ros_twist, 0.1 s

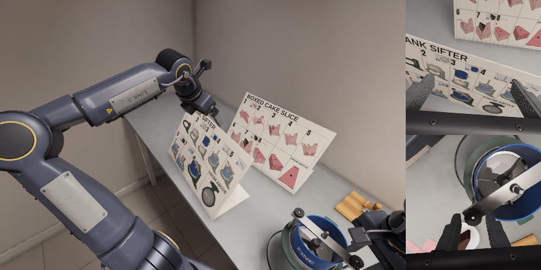R 342 -170 237, -1 0 -100, 75 67 0, 34. L 460 329 358, 49 -9 -87, -17 -98 0, 110. Base. Head 35 42. Camera 40 49 722, 61 43 -67, 57 -82 0

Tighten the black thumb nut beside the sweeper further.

right_twist: {linear: {x: -0.001, y: 0.001, z: -0.025}, angular: {x: -0.01, y: 0.02, z: 1.99}}
right_gripper: {position: 0.034}
left_twist: {linear: {x: 0.000, y: 0.000, z: 0.000}, angular: {x: 0.00, y: 0.00, z: 0.00}}
left_gripper: {position: 0.110}
cmd_vel: {linear: {x: 0.000, y: 0.000}, angular: {z: 0.00}}
head: {pan: 0.00, tilt: 0.00}
